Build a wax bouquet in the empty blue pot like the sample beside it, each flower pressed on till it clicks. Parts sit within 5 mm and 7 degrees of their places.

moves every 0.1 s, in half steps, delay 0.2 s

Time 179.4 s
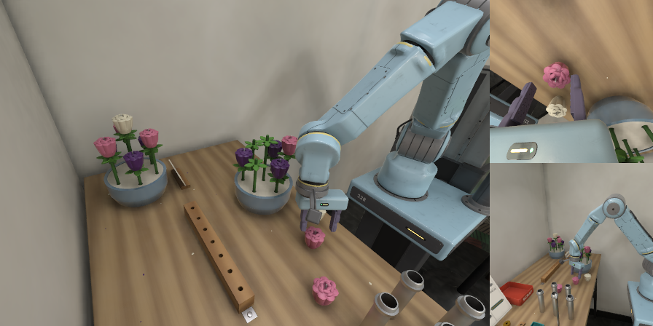C533 R538603345500598481400500499058e596494366

R506530501500500500500
R506514501500500500482
R504504501500500500500
R502502500
hold
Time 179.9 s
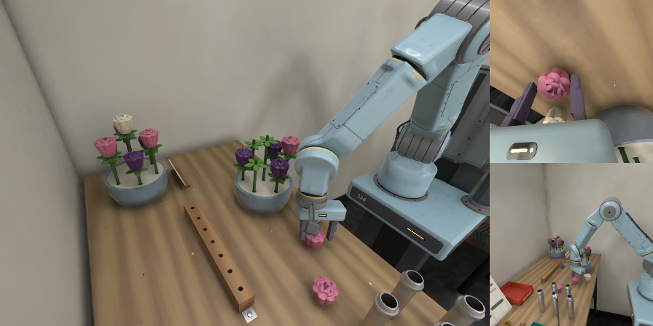C533 R539611346499598481400499500051e592498364

hold
R500486500
R498468500500500500494
R493440506500502500500
R486416512500506500500
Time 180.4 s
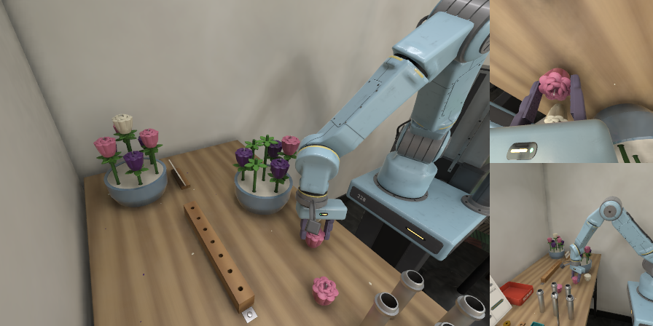C533 R539609345500598481400500500045e593497364

R474402521500510500500
R466404529500512500500
R455406535500514500500
R453410542500514500500
R445416546500514500500
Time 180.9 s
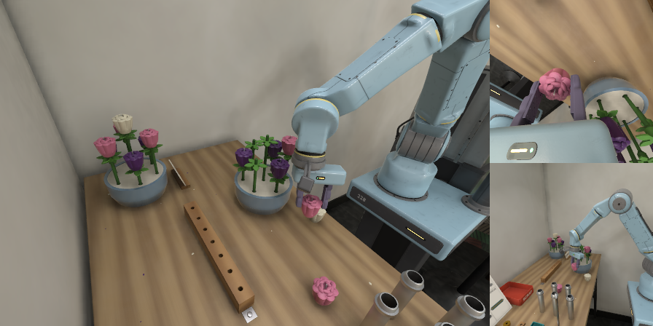C533 R533585351498598481400499507044e601489371

R441422547500514500500
R438430550500514500500
R435438555500514500500
R432450558500512500500
R433466555500510500500
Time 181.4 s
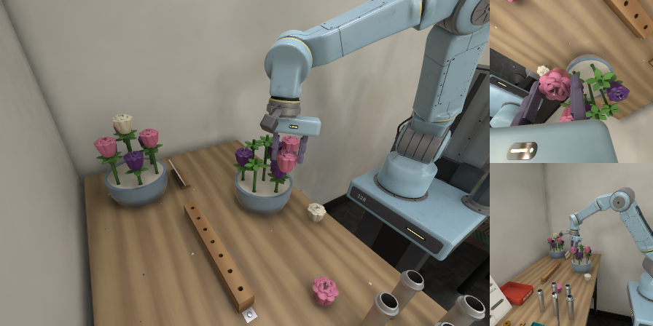C533 R518564364496598482402500521044e599487378

R448500541500506500500
R464524529500504502500
R482532512
R495526505
R500516500
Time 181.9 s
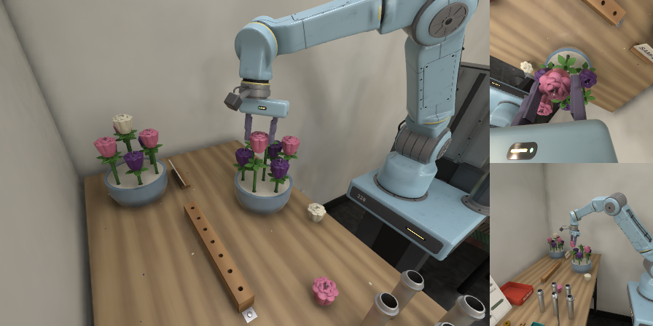C533 R504561375495598482404500527044e587492380

hold
hold
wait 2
R500502502
R501506504
R501508504
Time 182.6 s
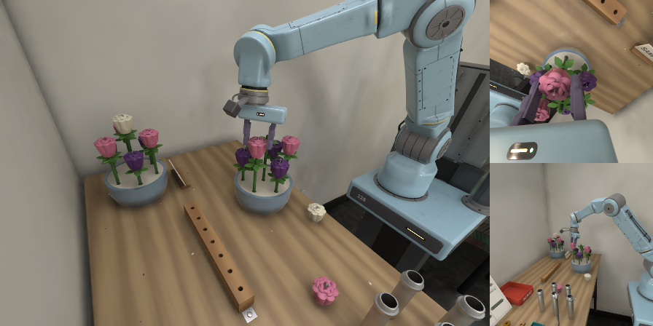C533 R504564376494598482404499528045e586493380

R500510500
R500512500
R500512500
R500512500
R500510500
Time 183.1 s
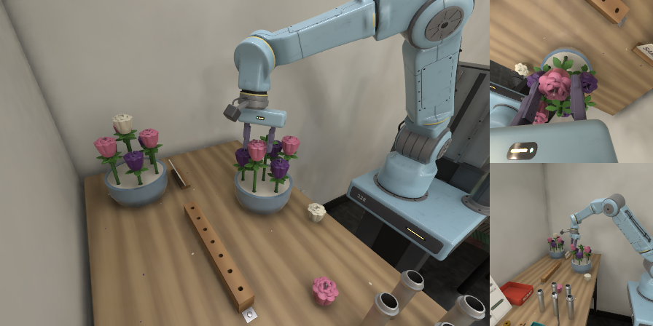C533 R504567376494598482404499527045e586494380

R500508500
hold
hold
hold
R500508500
R500514500
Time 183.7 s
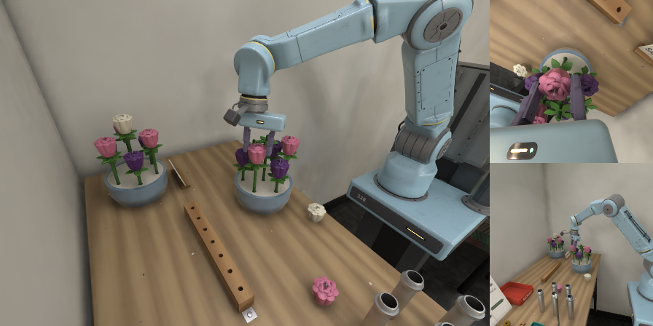C533 R504569376494598482404499527045e585494379

R500518500
R500522500
R498522500
hold
hold
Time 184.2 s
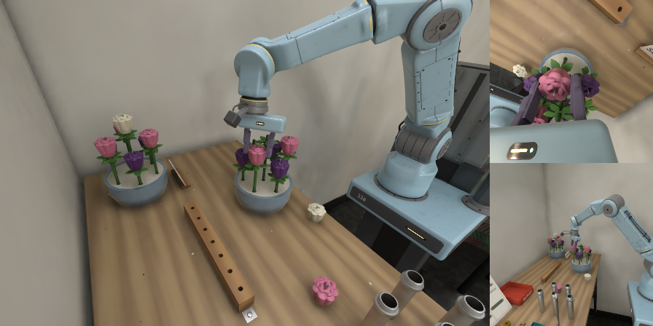C533 R504570376494598482404499527045e585494379

R500520498
R500518498
R500508498
R500500498502500500513
R500498500
R500498500
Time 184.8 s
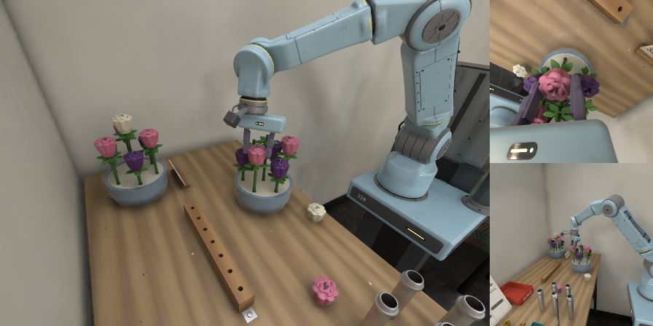C533 R504570376495598482404500528045e585494379

hold
hold
hold
R494488501
R490476502
R495462497
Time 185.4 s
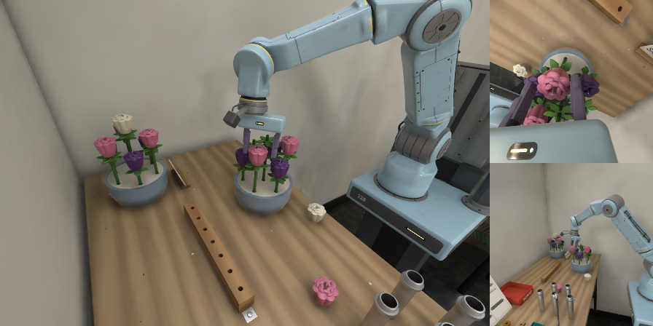C533 R504570376495598482404500528058e585494379

R505456486
R521464460500498500500
R534480434
R545500415500496500500
R548514410500496500500
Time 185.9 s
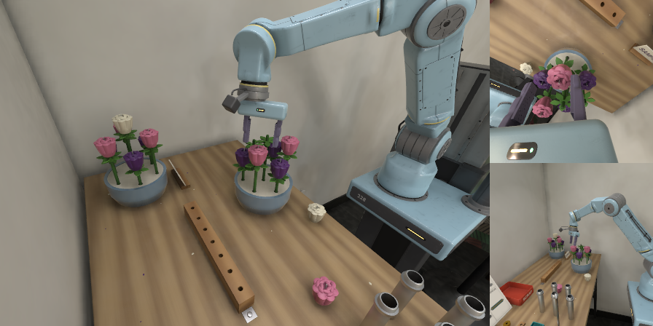C533 R504561373495598482404500527058e587493379

R548524410500496500500
R548530410500494500500
R548538410
R545542415500496498500
R544546419500494498500
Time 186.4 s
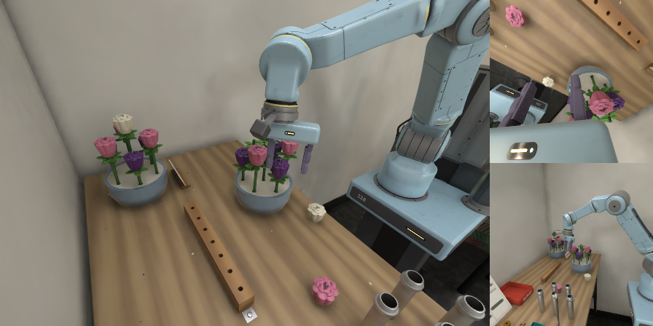C533 R515564351495598482403499524058e597491371

R543552420500494500500
R543560420500494500500
R538566427
R533572439498496500500
R529578448498496500500
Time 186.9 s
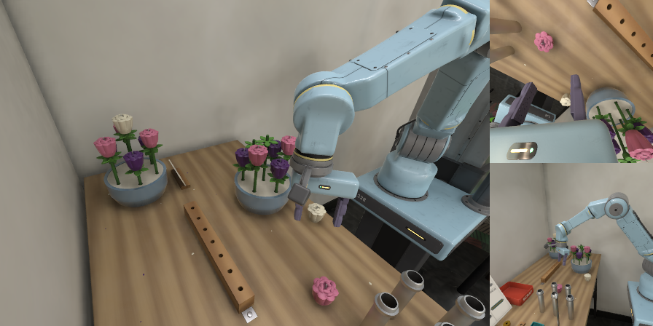C533 R529578326497598482402500519058e602495360

R520578464500496500500
R510568481
R504550493
R500530500
R500512500
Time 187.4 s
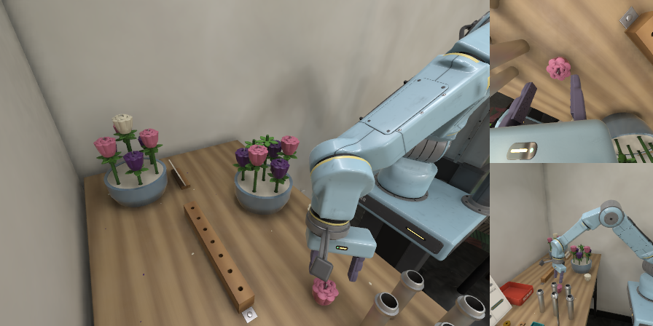C533 R535596314497598482401500516058e601503350

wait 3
R500500500
hold
hold
R498510500
R498522499500502500500
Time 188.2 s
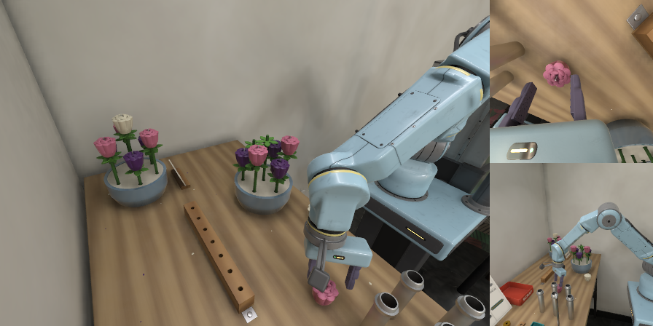C533 R535602314497598482401500516058e599505349

R500536498
R502542500
R504530501
R506514501500500500483
R506504499
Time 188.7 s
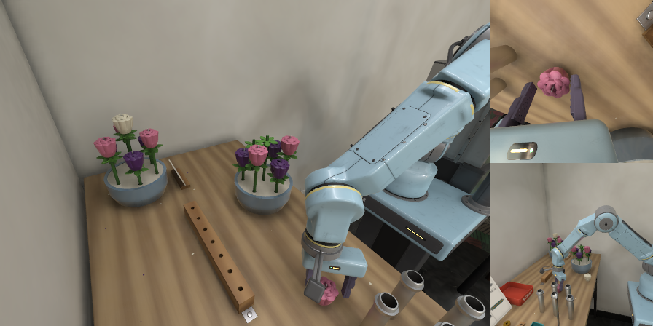C533 R535609314497598482401500517058e597508347

hold
R500502500
R498502500500500500492
hold
hold
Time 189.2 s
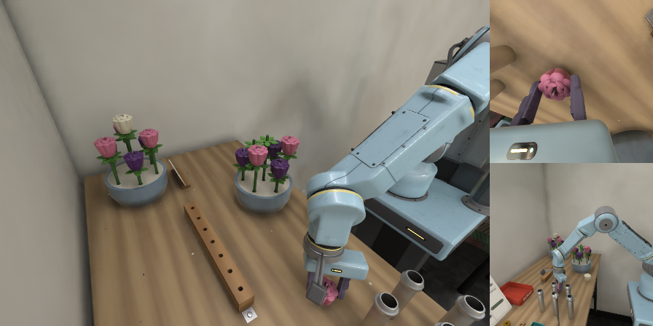C533 R536611314497598481401500517045e597508346

R498490500500500502504
R498472500
R499444504
R496424511
R493412522500498498500
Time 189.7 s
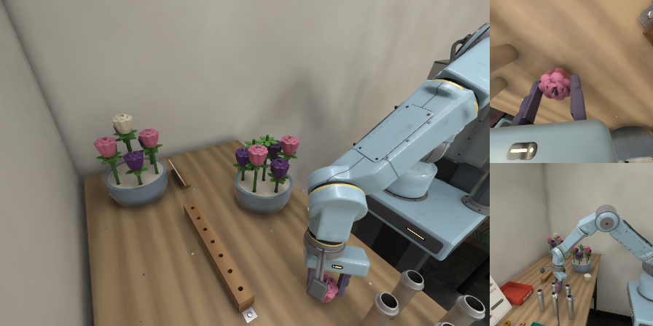C533 R536607314496598482401499517044e598507347

R489408533
R482408545
R480416552
R475422559500498500500
R475428566
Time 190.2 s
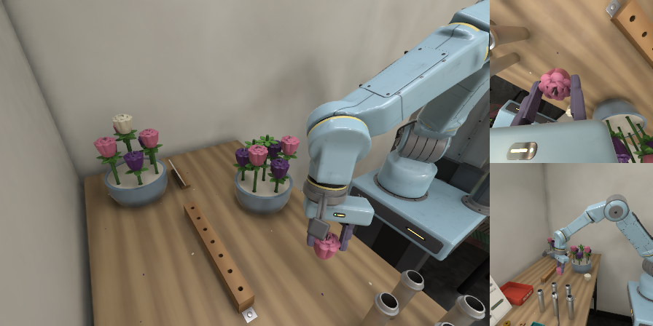C533 R533585321497598481401500516044e603496357

R472432571
R471438575502498500500
R470444579
R468450582500498500500
R465454586
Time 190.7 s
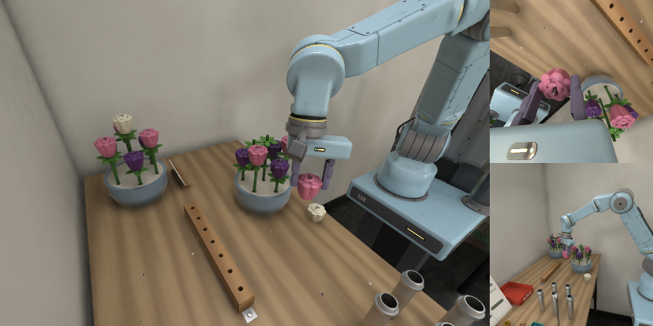C533 R526565339497598482401500514044e603489370

R465458586500498500500
R466464588
R466470588
R463476593500498500500
R463484593
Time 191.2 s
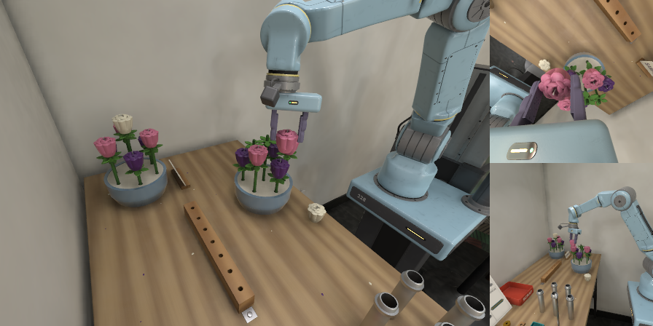C533 R517553363498598482401500512044e599486380

R461494596
R464504591500498502500
R465524586
R470540579
R478554555
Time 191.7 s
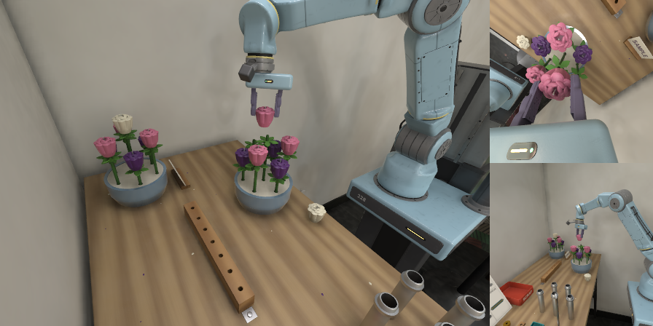C533 R507550390498598481401500511044e590488389

R489556529
R495544512
R497528505
R500514500
hold
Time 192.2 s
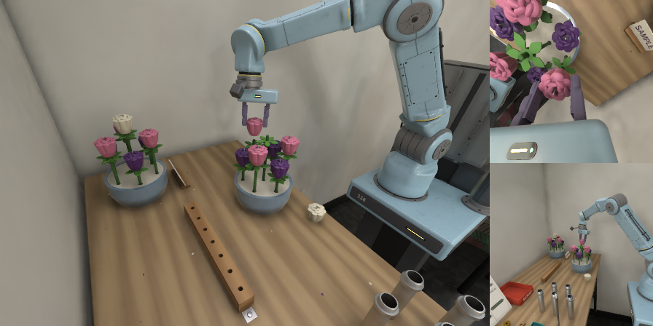C533 R503563401498598481401500511045e582492392

hold
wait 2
R502502500
R502506501
R500508502
R500510502
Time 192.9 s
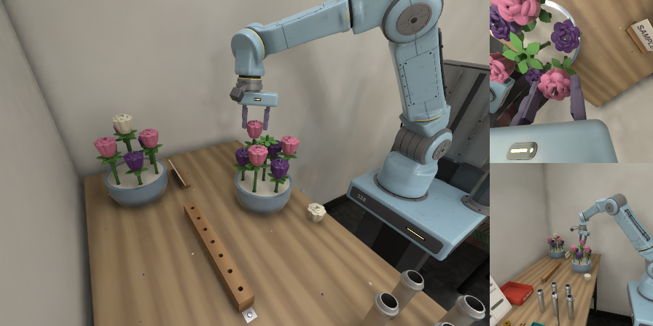C533 R503564401498598481401500511045e581493392

R500512500
R500510500
R500510500
R500510502e496504491
R500508500e496504491
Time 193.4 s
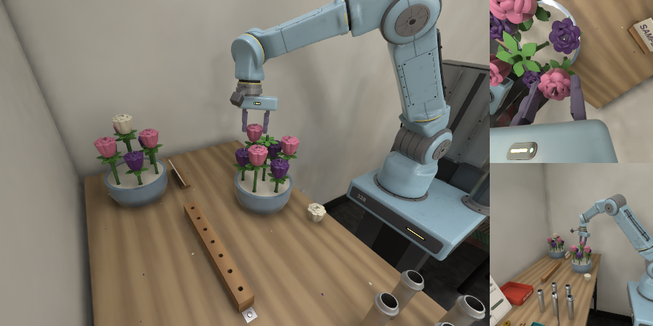C533 R503567401498598481401500511045e581493392

hold
hold
hold
hold
hold
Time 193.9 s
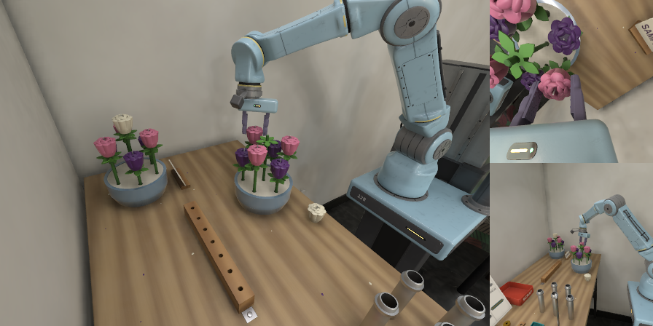C533 R503569401498598481401500511045e580494391

hold
hold
R500506500
R500514500
R500518500
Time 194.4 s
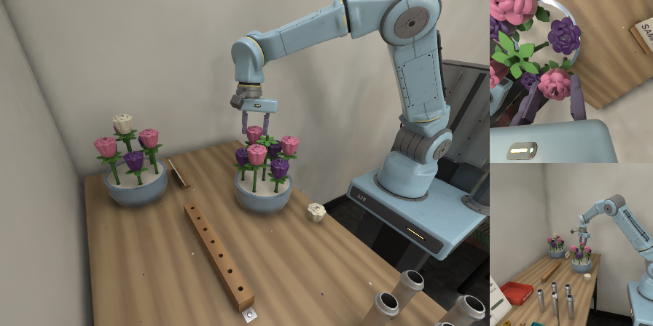C533 R503569401498598481401500511045e580494391

R500520500
R500522500
hold
hold
hold
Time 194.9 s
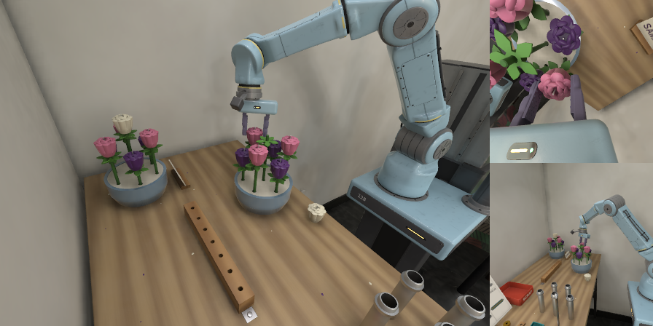C533 R503570401498598481401500511045e579494391

R500510498
R500500498502500500513
R500498498
hold
hold
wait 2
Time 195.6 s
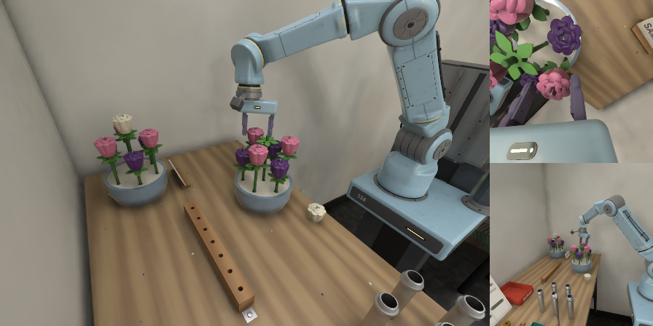C533 R503570401498598482401500511058e580494390

hold
R494490499
R490478500
R495464497
R508452492
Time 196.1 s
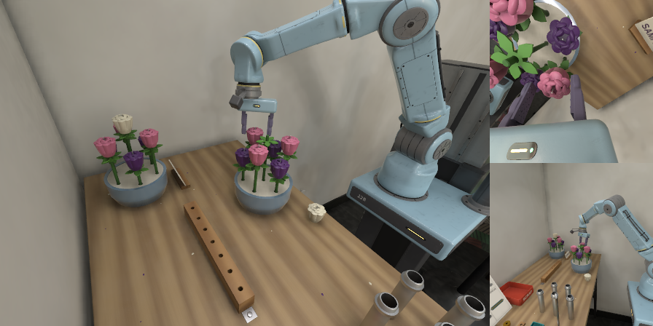C533 R502568401498598482401500511058e580494390

R533452474500496500500
R555460456502492500500
R571476444504490499500
R576492441506490499500
R576508441506488499500
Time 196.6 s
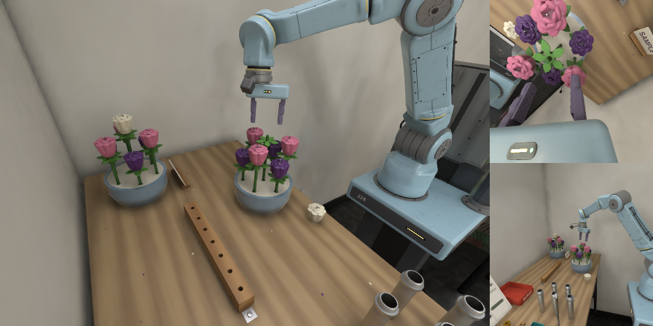C533 R510557394499599483400500507058e588489390

R576522439506486499500
R574536441506486501500
R571546444506486501500
R562558450506486499500
R555570456506486499500
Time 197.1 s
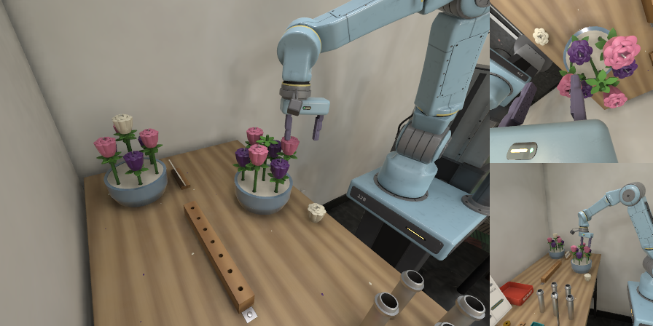C533 R531562378500599488400500495058e605481388

R545580465506488501500
R539586472506488501500
R526592479504488501500
R517592486504490499500
R511582493502494500500
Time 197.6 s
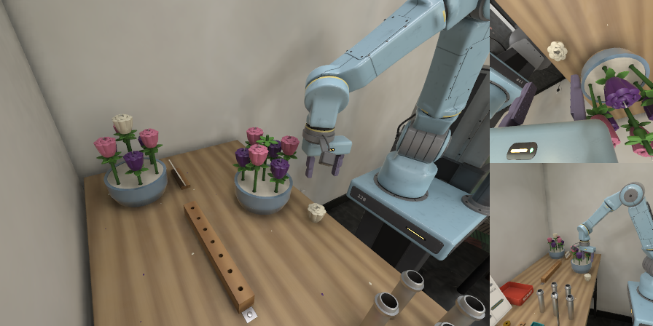C533 R544583368501600494402500483058e608482382

R505568497
R502546501
R500528502
R500512500
hold
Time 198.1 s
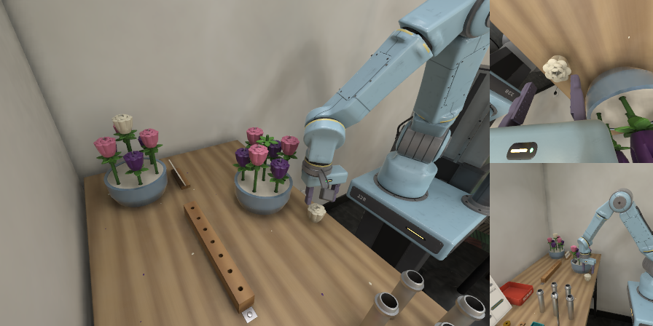C533 R546601366502600495402501479058e599488374

R500500500502500500500
hold
hold
hold
R498510499499500502500
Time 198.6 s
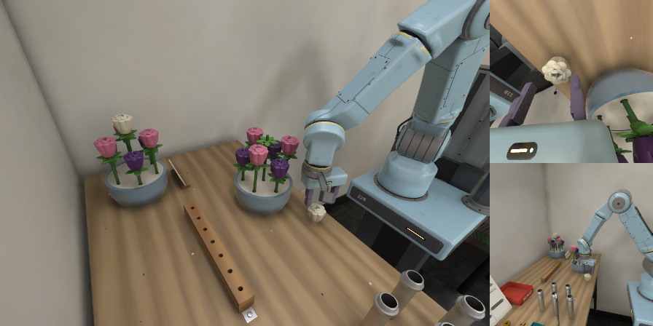C533 R546602366502600496402501479058e599489373

R497522497
R499534496
R501540498
R504530501500498500500
R505512503500498500483
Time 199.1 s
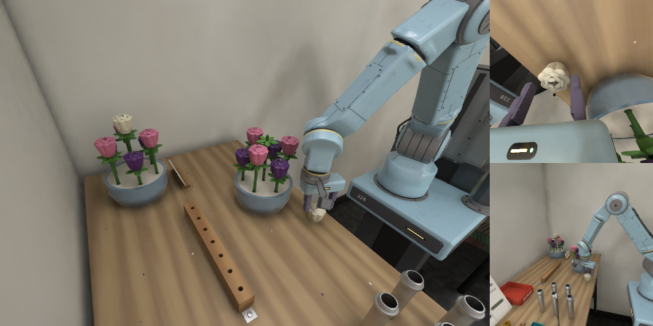C533 R545608366501600495402500479058e596491372

R506504501
hold
R500502500
R500502500500500500492
hold
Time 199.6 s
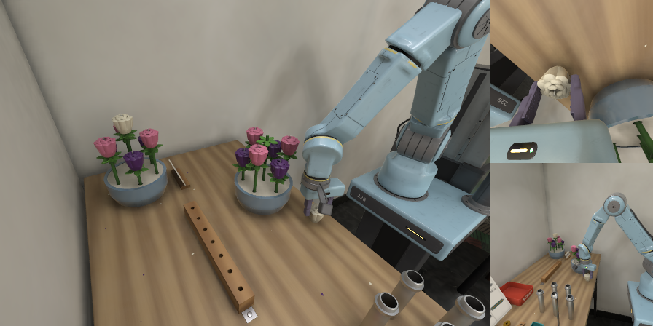C533 R546610366501600495402500478045e594492371

hold
R498488500500500500504
R498468500
R498440500
R497418503
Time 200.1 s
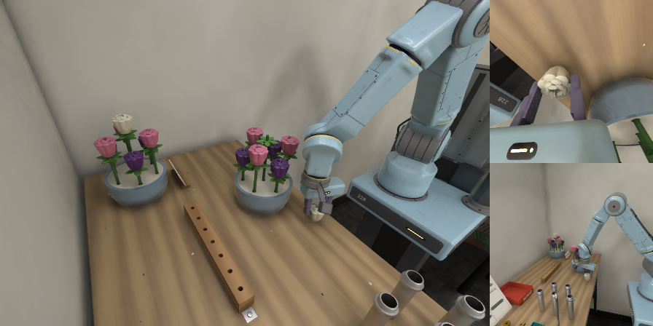C533 R546609366501600495402500478045e594492371

R493404504
R487398507500498500500
R480398511
R475396514
R467402518500498500500
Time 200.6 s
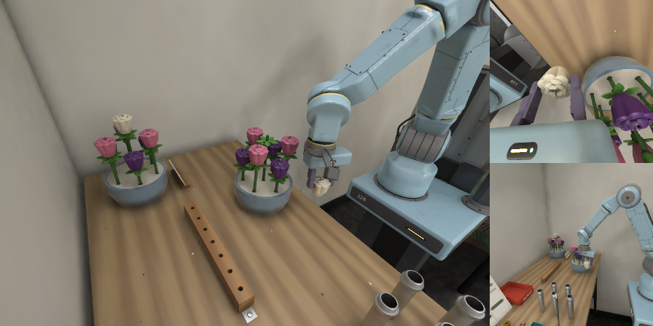C533 R544585367501600495403500477045e606484379

R460406522
R451410528
R444414532500498500500
R434424534
R427436538500498500500
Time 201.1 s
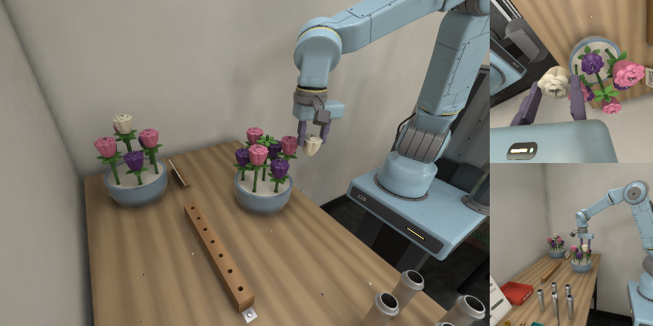C533 R534559374501600495403500476045e610480387

R423458541
R423482541
R440516531
R462538521
R482540510500498502500
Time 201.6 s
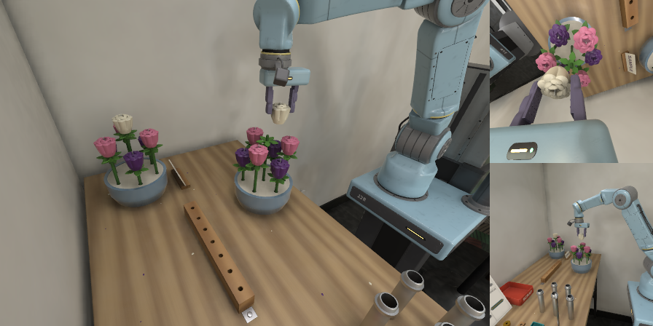C533 R515547384501600495403500475045e597485387

R495530503
R500514500500500500500
hold
R500500500
hold
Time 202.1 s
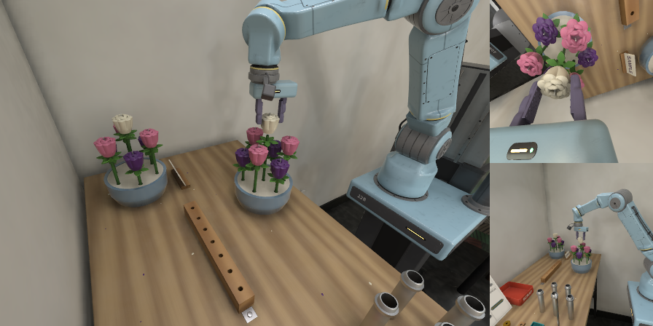C533 R511554386501600495403500475045e591488386

hold
R500502502
R499506504
R499510504
R499512502
R500510500
R500510500
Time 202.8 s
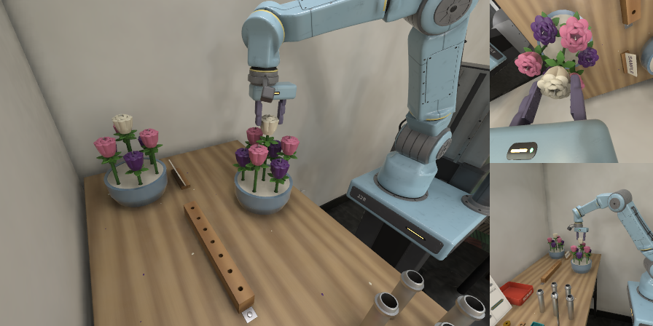C533 R511556387501600495403500475045e591488386

R500510500
R500512500
R500510500
hold
hold
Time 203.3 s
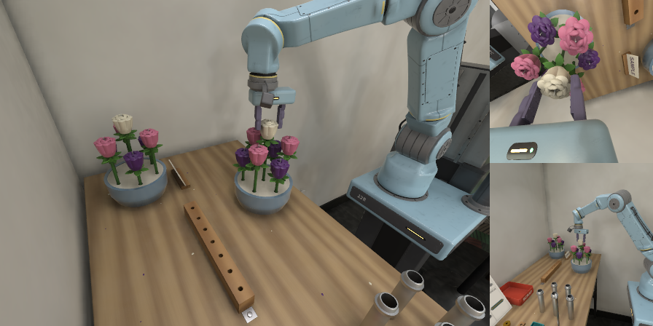C533 R511559387501600495403500475045e590489385

hold
R500506500
R500514500
R500518500
R500522500
R498522500
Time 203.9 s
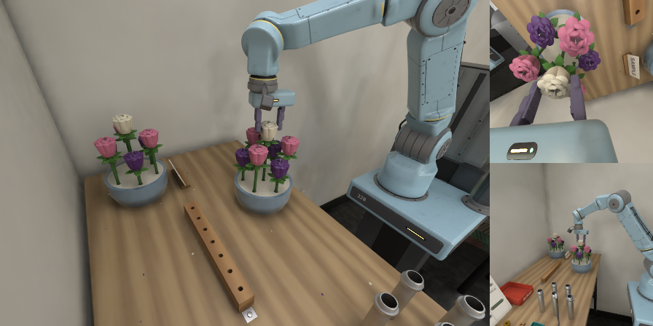C533 R511560387501600495403500475045e590489385

hold
R498522499
hold
R497518497
R490510494
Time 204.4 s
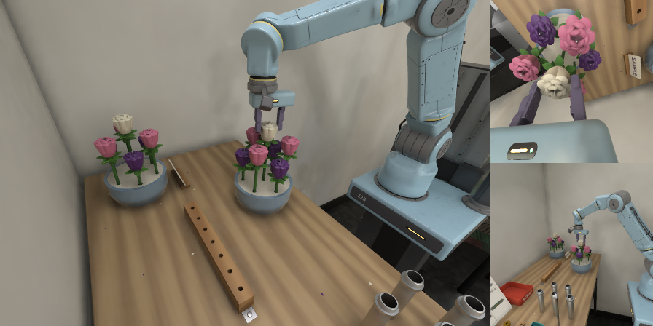C533 R511560387502600495403501475045e589489385

R486502493499500502510
R488500495
R496498499
R502496501
R504498501
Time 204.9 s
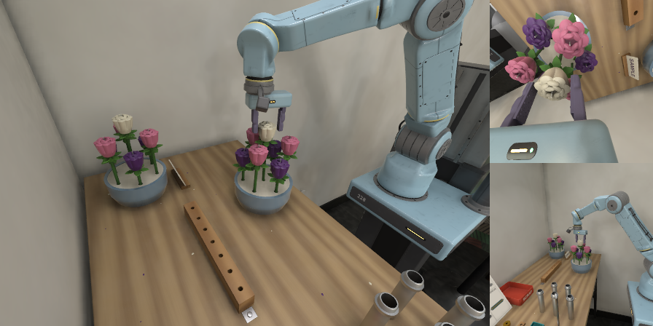C533 R509560386502600495403501475056e588490385

R508500500500500500492
R509500502500500500503
hold
hold
hold
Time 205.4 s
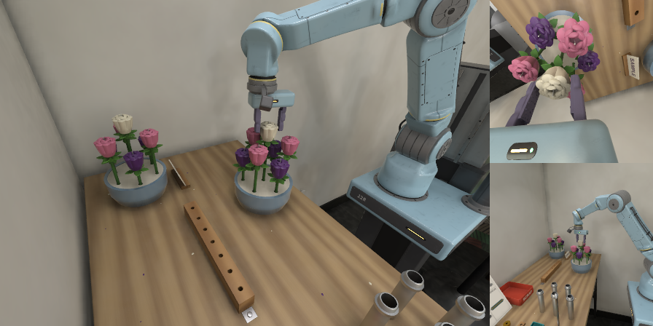C533 R511560387501600495403500475053e590489385

hold
hold
hold
hold
R496490499
R491474498
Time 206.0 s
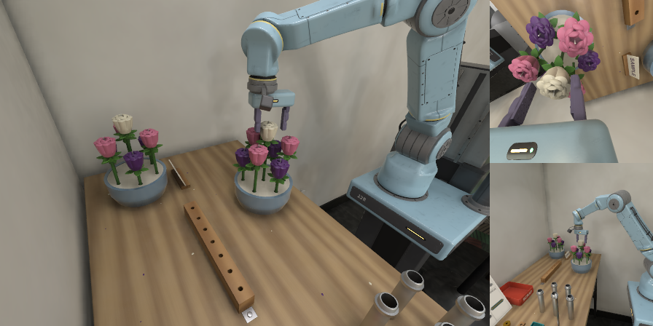C533 R511560387501600495403500475058e590489385

R493450498
R499430494
R505416486
R507412478
R508420473
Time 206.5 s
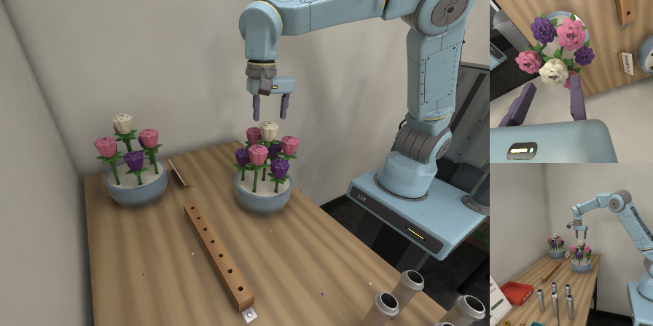C533 R509550386501600495403500475058e591488386

R508440473
R505462478
R503476485
R501490494
hold
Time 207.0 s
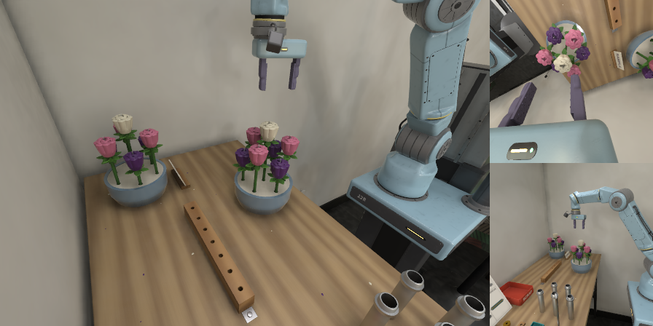C533 R511531380501600495403500475058e593487387

hold
hold
hold
hold
hold
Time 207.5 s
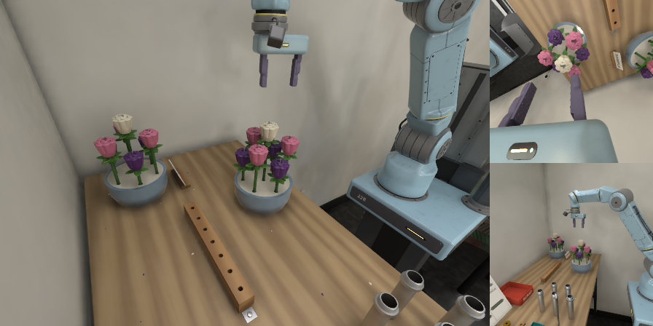C533 R511530379501600495403500475058e592487386

hold
hold
hold
hold
hold
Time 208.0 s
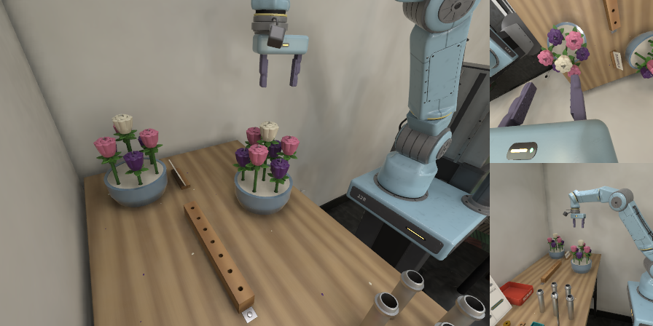C533 R511530379501600495403500475058e592487386

done
